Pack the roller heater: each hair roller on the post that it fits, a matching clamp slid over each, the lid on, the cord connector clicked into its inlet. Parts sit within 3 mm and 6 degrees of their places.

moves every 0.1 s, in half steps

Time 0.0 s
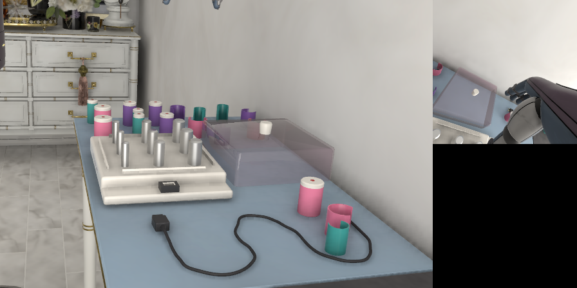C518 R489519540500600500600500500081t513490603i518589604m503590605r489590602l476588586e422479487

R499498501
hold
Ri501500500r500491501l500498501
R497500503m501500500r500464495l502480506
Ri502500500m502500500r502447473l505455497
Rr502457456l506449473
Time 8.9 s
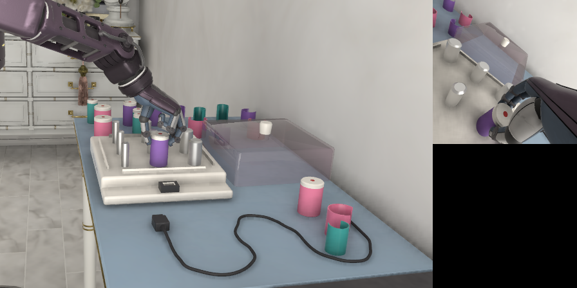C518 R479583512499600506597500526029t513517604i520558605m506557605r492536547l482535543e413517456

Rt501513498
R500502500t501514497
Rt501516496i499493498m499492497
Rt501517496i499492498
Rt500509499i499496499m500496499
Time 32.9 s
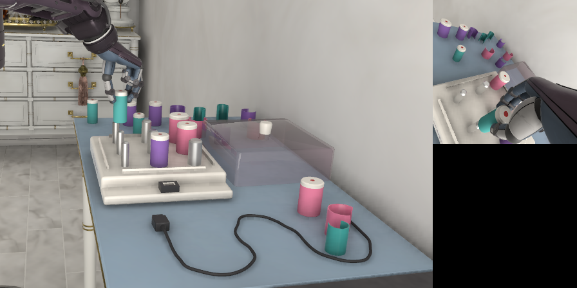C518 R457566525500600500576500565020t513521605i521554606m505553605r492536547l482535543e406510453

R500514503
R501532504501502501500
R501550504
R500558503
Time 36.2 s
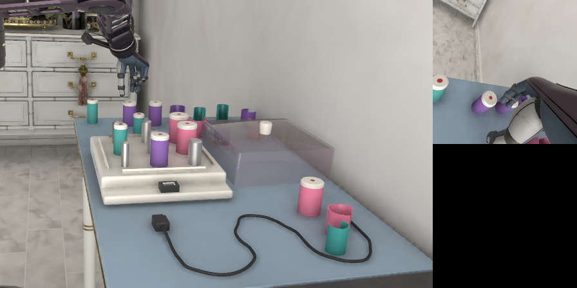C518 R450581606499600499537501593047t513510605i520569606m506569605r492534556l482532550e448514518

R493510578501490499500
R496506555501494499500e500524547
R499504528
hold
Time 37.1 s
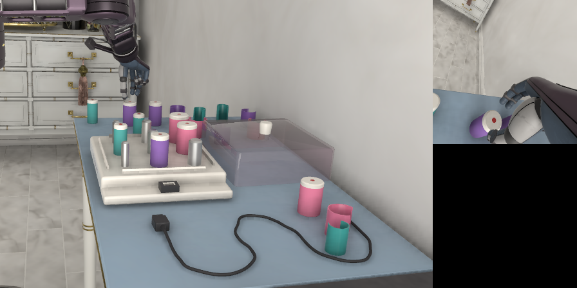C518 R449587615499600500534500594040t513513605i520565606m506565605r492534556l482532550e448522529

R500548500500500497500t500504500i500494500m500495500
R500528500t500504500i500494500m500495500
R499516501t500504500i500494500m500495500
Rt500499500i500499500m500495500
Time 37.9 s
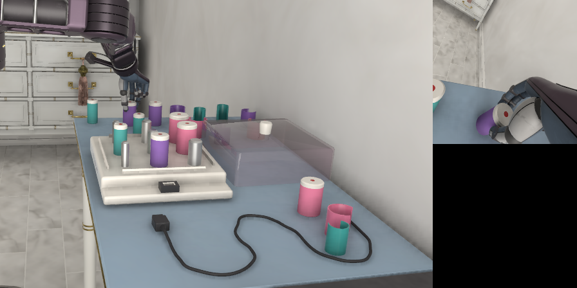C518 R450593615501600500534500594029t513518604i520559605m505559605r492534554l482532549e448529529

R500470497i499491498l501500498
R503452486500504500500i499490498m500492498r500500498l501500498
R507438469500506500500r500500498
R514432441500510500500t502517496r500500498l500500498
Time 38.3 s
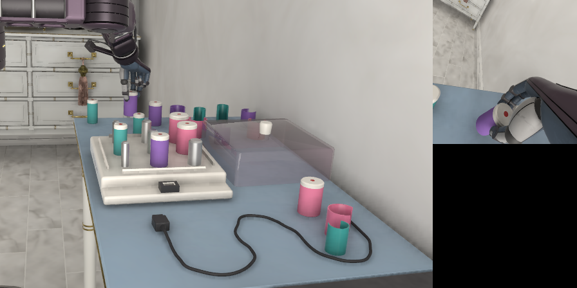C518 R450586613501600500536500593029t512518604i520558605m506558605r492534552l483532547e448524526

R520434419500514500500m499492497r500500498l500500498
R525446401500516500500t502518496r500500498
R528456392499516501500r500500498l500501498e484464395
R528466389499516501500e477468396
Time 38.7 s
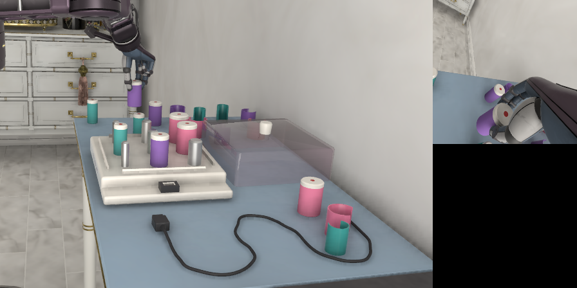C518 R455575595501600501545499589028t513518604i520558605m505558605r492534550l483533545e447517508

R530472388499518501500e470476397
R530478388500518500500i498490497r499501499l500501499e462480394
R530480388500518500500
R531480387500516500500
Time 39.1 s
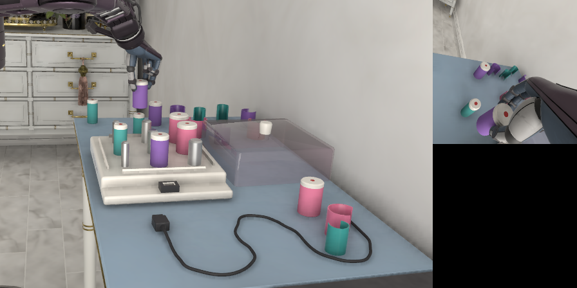C518 R462570571501600501556499583028t513518604i520558605m505558605r491535548l482534543e440513488

R528484389499516501500
R527484399497514500500i499490498r500501499l500501499
R523486410497512500500
R518490431
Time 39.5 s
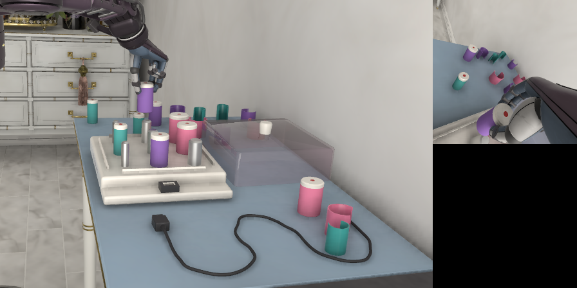C518 R467567552500600500563499578028t513518604i520558606m505558605r491535547l482535542e430513473

R513492450500504500500
R507496475
R503498492499502501500
hold
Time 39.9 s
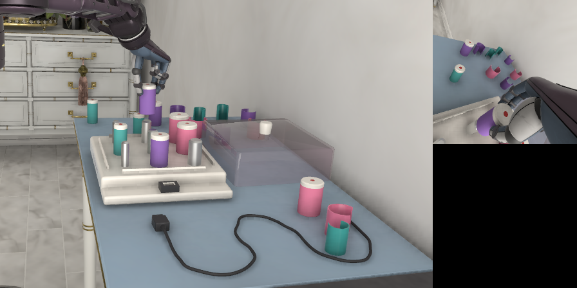C518 R468567547500600500564500577028t513518604i520558606m505558605r491535547l482535542e427513468

hold
hold
R500514503501500501500
R498530504503500503500e504512502
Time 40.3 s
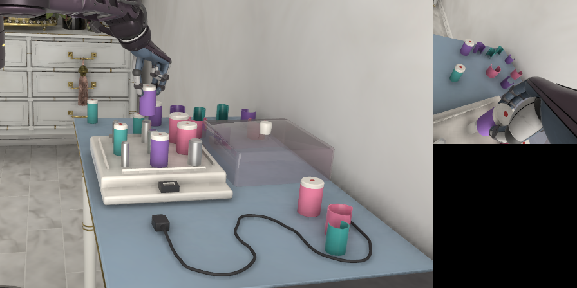C518 R468568547499600501564500577028t513518604i520558606m505558605r491535547l482535542e427514468

R498548504503500503500e504520499
R500556503e507528502
R500560503e508532503
R499556501e506530500
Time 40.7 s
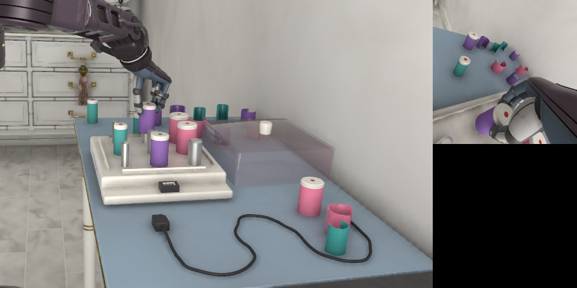C518 R468579548498600502564500577028t513518604i520558606m505558605r491535547l482535542e428518469

R499544501e506524503
R499528501
R500514500
hold
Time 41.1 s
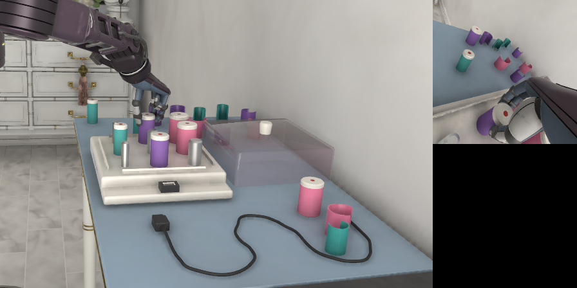C518 R468583548498600502564500577028t514518604i520559606m505558605r491535547l482535542e429522469

R500502500
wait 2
Rt500509498i499495499m500497499
R500500500t500499500i500499500m500499500
Rt500498500i500502500m500502500
R500498500t500496500i500504500m500504500
R500488500t500494500i500509500m500508500r500500501l500499501
R497472503t499496500i500508499r500498503l500498504
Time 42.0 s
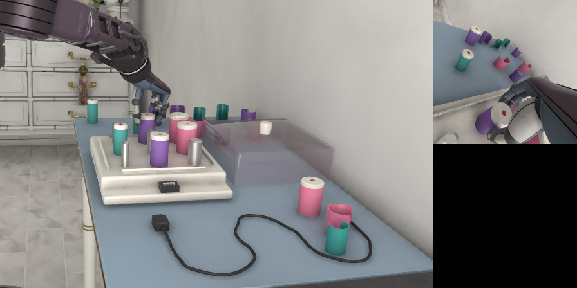C518 R469582547498600502564500577041t514512605i520566606m505564605r491535548l482535543e429521469

R489454515500494500500t499498500i500504499r500499505l500499503
R479446530500490500500t499500500r500499503l501498503
R462452559501482499500i500499500r500500502l501499504
R449470580500478500500t500501500m501500500r500500502e531476545
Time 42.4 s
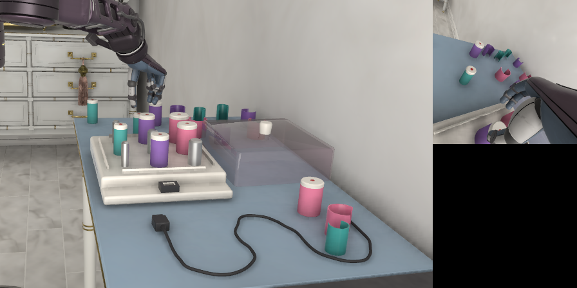C518 R464574554499600502558499581044t513511605i520567605m505567605r492534552l482532548e430517471

R440488594500474500500e540484558
R437502599499472499500r500500502e545492570
R437510597500470500500r500500502l500500501e544504574
R437516597500468500500e543508582
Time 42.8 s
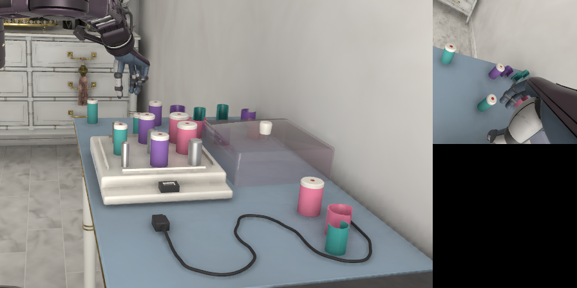C518 R454574570499600501544500590043t513512605i520567605m506567605r492534554l482532549e438515483

R438516595501468499500
R435518598501468499500r500500501
R435518598501468499500
R437518597500470500500
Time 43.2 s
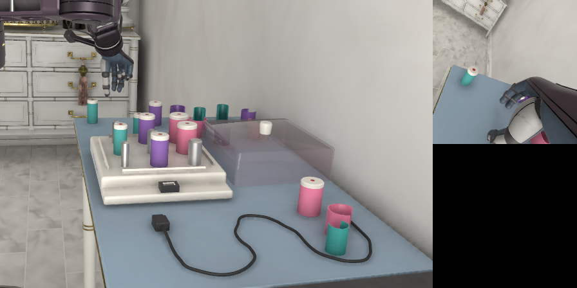C518 R442577588499600501525499597043t513512605i520567605m506567605r492534555l482532550e445518500

R440516597499472499500
R438516595499472499500e513510608
R443516588501476499500e506510595
R449514577501482499500
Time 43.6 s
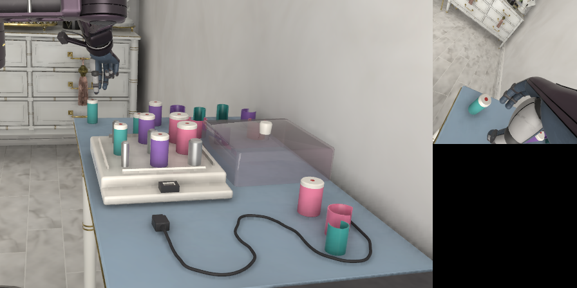C518 R430581608500600500505500600043t513512605i520567605m506567605r492534556l482532550e448520520

R461510558501488499500
R473506541500492500500e498522542
R485504522
hold
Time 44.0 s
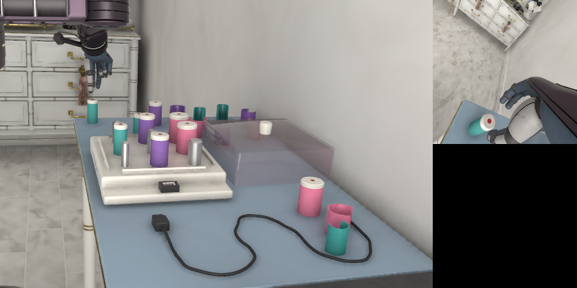C518 R425582615500600500500500600043t513512605i520567605m506567605r492534556l482532550e448523529

hold
hold
R499528501501498499500t500505500i500495500m500495500e501530499
R497552503e500564497
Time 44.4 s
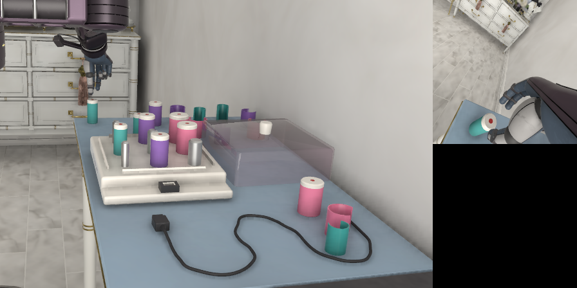C518 R425583615500600500500500600041t513513605i520566605m506566605r492534556l482532550e448525530

R497562500t500505500i500495500m500495500e497572500
R499550499t500504500i500495500m500495500e496556498
R499532499t500504500i500496500m500495500e497528500
R499516501t500504500i500496500m500495500
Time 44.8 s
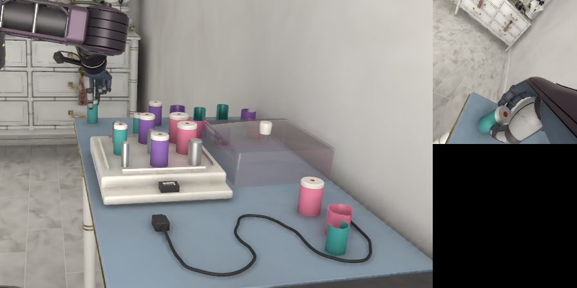C518 R425593615500600501500499600028t513519605i520559605m506559605r492534556l482532550e448535529

Rt500504500i500496500m500495500
Rt500505500i500496500m500495500
Rt499500500i500495500m499500500
R499498499t500504499i499499500m500499499
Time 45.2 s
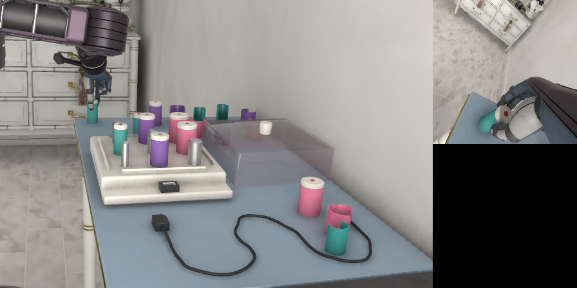C518 R425594615500600501500499600024t513520605i521555606m505556605r492534556l482532550e448536529

R500488497t501511497i499497499m500495498r500500498l500501499
R503476489500502500500t502518495i499494498m500492497l501500498
R511466468500506500500t501513496i499494498m500494498r500500497l501500498
R521462443500510500500t501513497i499493498m499494498l501500498
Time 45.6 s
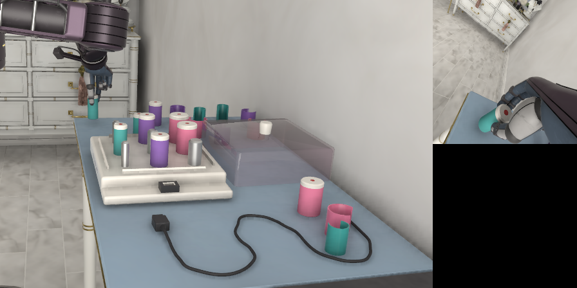C518 R426589611500600501502499600021t513522604i520556605m506555605r492534553l483533548e448533526

R532462416500514500500r500500498l501500498
R536460401500520500500t501514497m500493498r500500498l500500498
R540462393500524500500t501516496i499492498m500492498r500500498l500500498
R541462388500526500500t501517495i499491498m500492497r500500498l500500498
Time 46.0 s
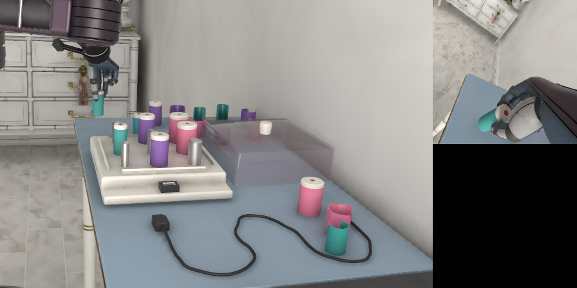C518 R433583595500600501513499599021t513523605i520556605m505555605r492534551l482533546e448528507

R541466391499526501500r500500498e468460380
R541466391499526501500i498491497m500491496r500500498l500501498e458460387
R541466391497526500500t501517494r500501498
R541468388497526500500
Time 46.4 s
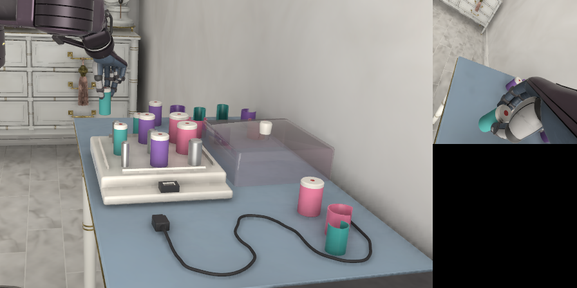C518 R442575571500600501532499595020t513522604i520556605m505554605r492534548l482534544e440522485

R541466388497526500500
R541468391499524501500
R538470402500520500500
R533474415500516500500m500492497r500501499l500501499
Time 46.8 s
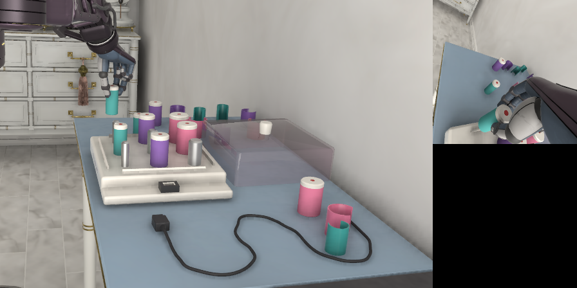C518 R449570551500600501545499589020t513522604i520556605m505554605r492535548l482534543e426519466

R528478433499512499500
R519484453497508500500
R509492475
hold
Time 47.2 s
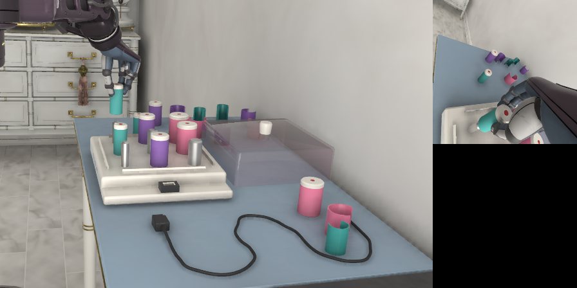C518 R452567543500600501549499587020t513522604i520556605m505554605r492535547l482535542e419518460

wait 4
R500498503
hold
hold
R498512504
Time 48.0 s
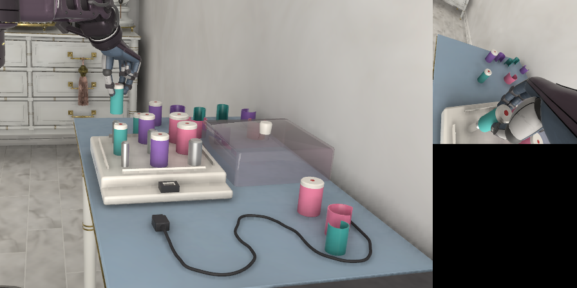C518 R453567543500600500549499587020t513522604i520556605m505554605r492535547l482535542e419518460

R497528506
R497546506501500501500
R498554504
R500560503e506524503
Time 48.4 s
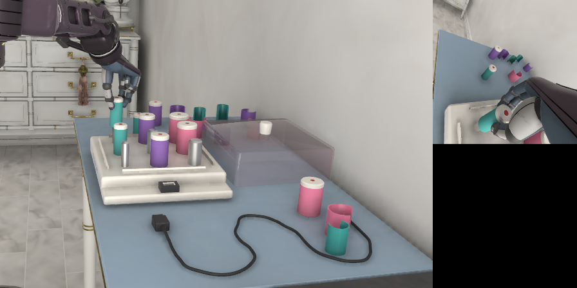C518 R452576543500600501550499587020t513522604i520556605m505554605r492535547l482535542e420522460

R499556501
R499544501
R497528503
R500514503
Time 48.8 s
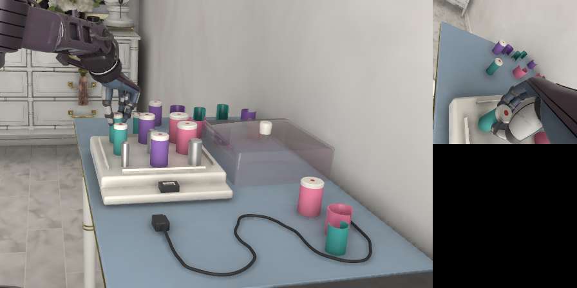C518 R452583543500600501549499587020t513522604i520556605m505554605r492535547l482535542e420525461

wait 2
R499500501
hold
Rt501509498i500496499m500496499
R499498501t500499500i500499500m500499500
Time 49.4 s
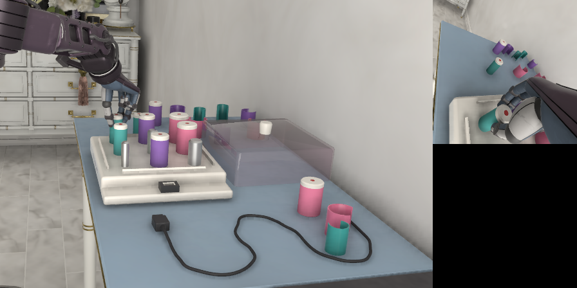C518 R452584543500600501550499587021t513522604i520556605m505554605r492535547l482535542e420526461

Rt500498500i500502500m500502500
R500498503t500496500i500504500m500504500
R500492503t500495500i500507500m500509500r500500501l500500501
R500484503r500498503l500499502
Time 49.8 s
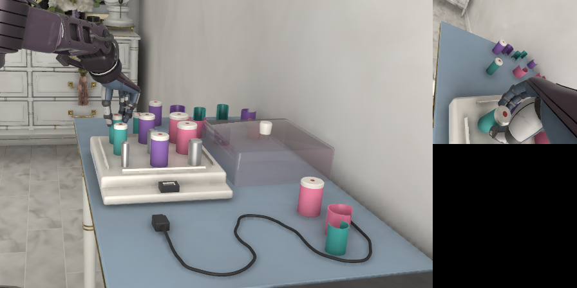C518 R452583543500600501550499587029t513518604i520560605m505559605r492535547l482535543e420526461

R499468501m500504500r500499505l500498505
R499452501t500499500m500501500l500499503
R499446501r500500502
R497452503r500500502l500500501
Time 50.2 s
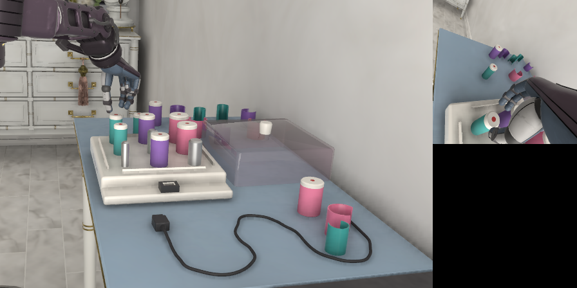C518 R452574543500600501550499587036t513515604i520563605m505563605r492534552l482533546e420522460

R497468503
R499484501r500500503l501499503
hold
hold
hold
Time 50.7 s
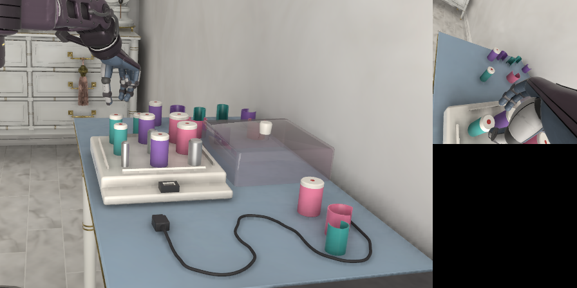C518 R452571543500600501550499587036t513515604i520563605m505563605r492534555l482532549e419520460

B500500501
B500496508
B501489521
B501481537
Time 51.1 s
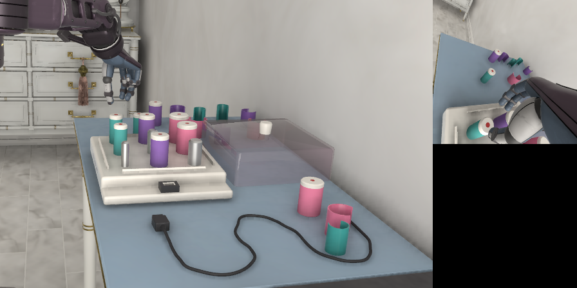C518 R453571544500600501547499588036t513515604i520563605m505563605r492534555l482532550e422520460

B502474551
B503468563
B504464570
B504462575
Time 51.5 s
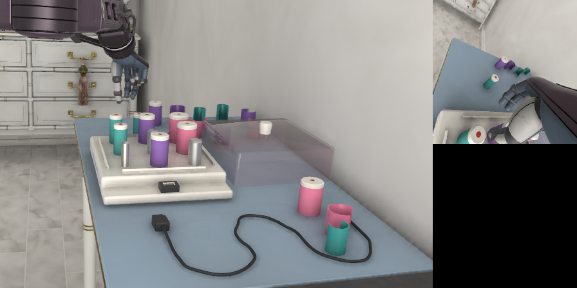C518 R456571549500600501529499596036t513515604i520563605m505563605r492534555l482532550e439520460

R500500503 B504462575
B504464571
B503467564
B502472555
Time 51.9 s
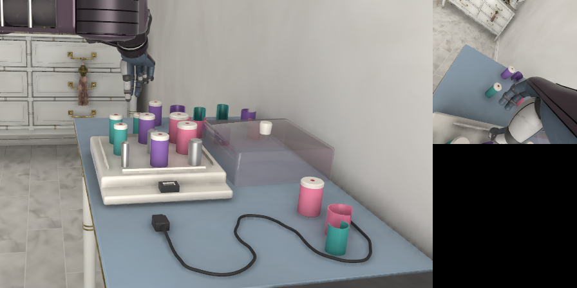C518 R458572555499600501510499600036t513515604i520563605m505563605r492534555l482532550e460520465

B501480541
B501487526
hold
hold
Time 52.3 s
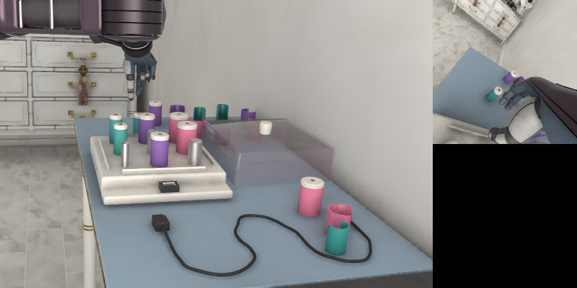C518 R459572558499600501503499600036t513515604i520563605m505563605r492534555l482532550e469520469

hold
hold
hold
hold
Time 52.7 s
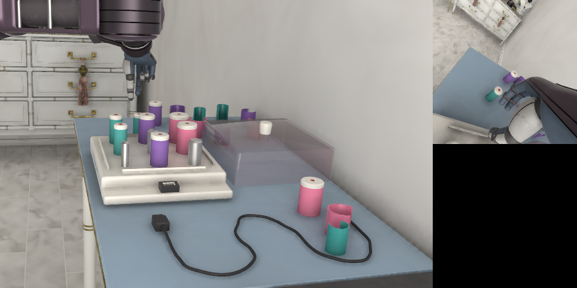C518 R459571558499600501503499600036t513515604i520563605m505563605r492534555l482532550e468520468

hold
R500500500t500499500i500501500m500502500
R509500492500504500500t500491500i500509500m500509500
R522502482500508500500
R541504468500516500500
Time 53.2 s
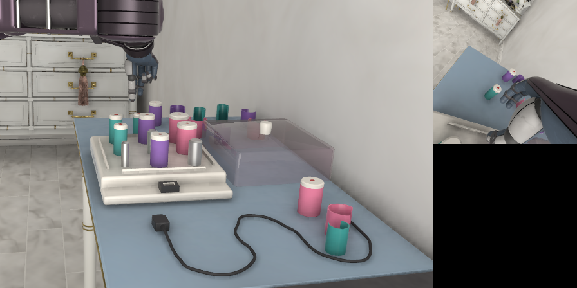C518 R460572557499600501505499600045t513511604i520568605m506568605r492534555l482532550e468520466

R558506454500522500500
R579508441500532500500
R588510433499538499500
R589510431499542499500
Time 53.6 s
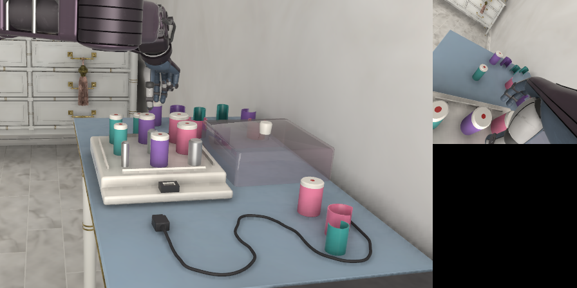C518 R472573547499600501521499598054t513506604i520572605m506572605r492534555l482532550e462523457

R586510434499542499500
R583508437499544499500
R580508439499544499500
R577508442499544499500e482498481
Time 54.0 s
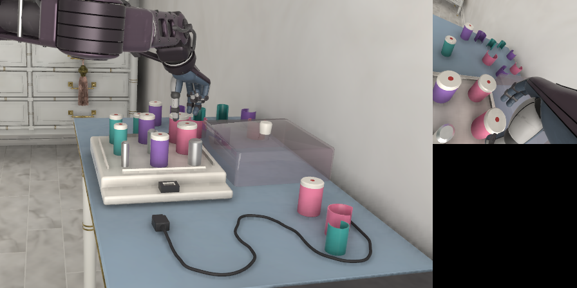C518 R490575533500600501550499586054t513506604i520572605m506572605r492534555l482532550e457525450

R573508443500544500500
R574508442500544500500
R573508443499544499500
R574508442499544499500
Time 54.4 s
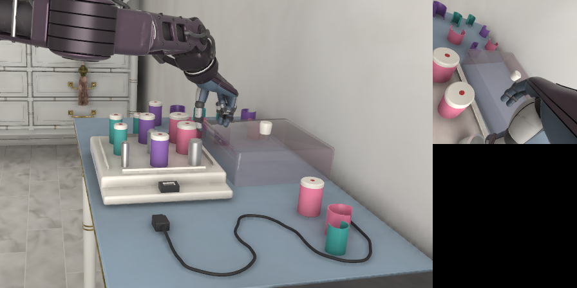C518 R505577522499600501573500569054t513506604i520572605m506572605r492534555l482532550e455525448

R576508444499544499500
R577508442499544499500
R576508444499544499500
R579508441499544499500
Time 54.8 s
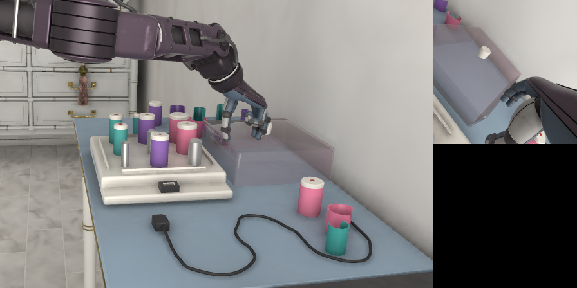C518 R519579511500600501589500545054t513506604i520572605m506572605r492534555l482532550e456525448

R582508438500544500500e515496522
R586508434499544499500
R590508433499542499500
R585510435499538499500
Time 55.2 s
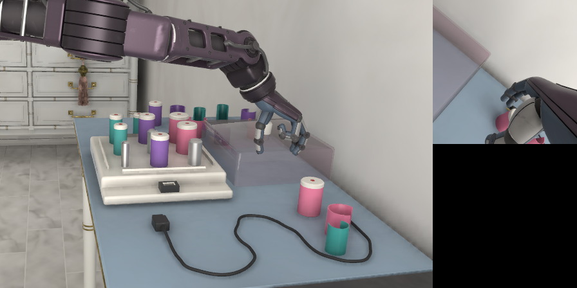C518 R536581498500600501598500518054t513506604i520572605m506572605r492534555l482532550e460525453

R577508442499532499500
R560504456499522499500
R542502469499514499500
R523500484499508499500
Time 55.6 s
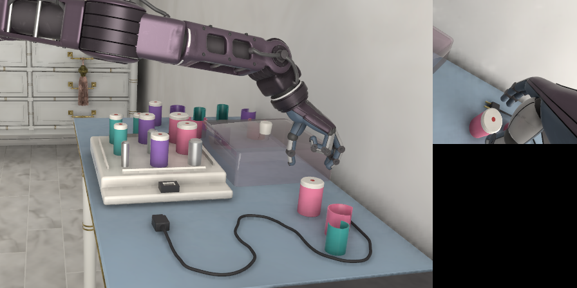C518 R548582489499600501600501502054t513506604i520572605m506572605r492534555l482532550e464527460

hold
hold
hold
hold
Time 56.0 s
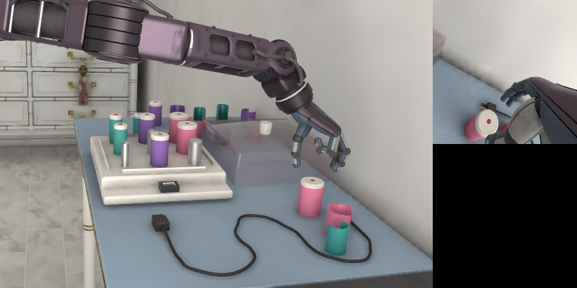C518 R550582488500600500600500500054t513506604i520572605m506572605r492534555l482532550e465527461

hold
hold
R499496501
hold
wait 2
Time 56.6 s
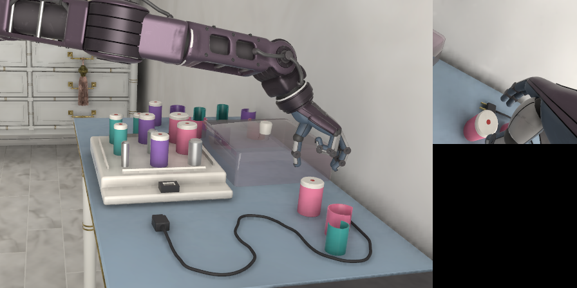C518 R550582488500600500600500500054t513506604i520572605m506572605r492534555l482532550e465527461

R494526503t500506500i500494500m500495500
R494552505
R496562504i500495500m500495500
R497550503t500504500i500495500m500495500
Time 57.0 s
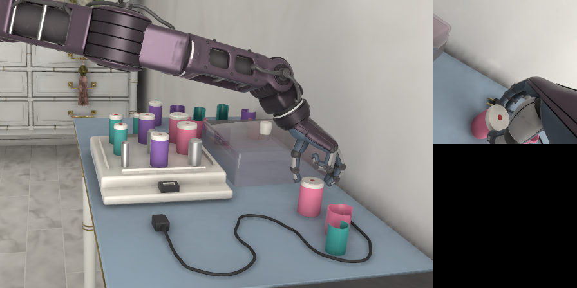C518 R549591488500600500600500500043t513512604i520566605m505567605r492534555l482532550e465530462

R497530500t500504500i500495500m500495500
Rt500504500i500495500m500495500
R497502500t500499500i500501500m500495500
Rt500504500i499498500m500498500
Rt501512498i499495499m500496498r500500498l500501499
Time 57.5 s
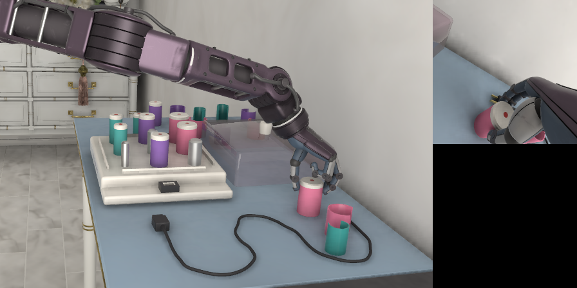C518 R549593488500600500600500500039t513512605i520564605m505562606r492534555l482532550e466532463

R497498503t501518497i499492499m500494498l500500498
R497486503t501513498i499494499m500495498r500500497e499486499
R491472505500498500500t501514498i499493499m500494499l501500498
R473458514501496499500r500500498l501501498
